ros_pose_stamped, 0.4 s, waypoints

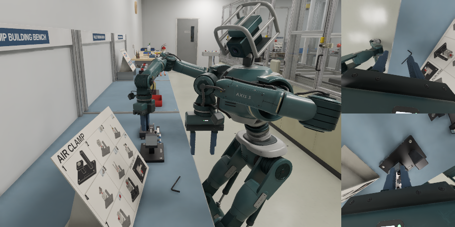R 500 -21 129, -1 1 -100, -67 -75 0, 13. L 382 358 180, 1 0 -100, 98 -21 1, 50. Base. Camera 661 1001 517, -25 -92 -30, -97 26 0
right_pose: {position: {x: 0.5001, y: -0.0211, z: 0.1291}, orientation: {x: -0.934, y: 0.356, z: 0.007, w: 0.001}}
right_gripper: {position: 0.0132}
left_pose: {position: {x: 0.3824, y: 0.3584, z: 0.1804}, orientation: {x: 0.779, y: 0.627, z: 0.005, w: 0.002}}
left_gripper: {position: 0.0499}
base: {forward: 0.0000, left: 0.0000, turn_left: 0.000}

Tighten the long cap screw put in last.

right_pose: {position: {x: 0.5015, y: -0.0154, z: 0.1291}, orientation: {x: -1.000, y: -0.027, z: 0.005, w: 0.005}}
left_pose: {position: {x: 0.3823, y: 0.3581, z: 0.1805}, orientation: {x: 0.779, y: 0.627, z: 0.005, w: 0.002}}
